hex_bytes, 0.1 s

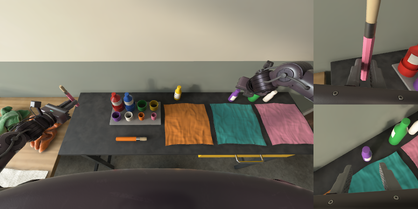R 436 537 432, 26 83 50, 89 0 -45, 50. L -421 573 380, 32 34 88, 94 0 -34, 15. Base. Head 0 57. Camera 1568, 0 84 54, 100 0 0

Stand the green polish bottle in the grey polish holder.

87E8FC86F7A18138678B9802804800800800800EAD800800800800800
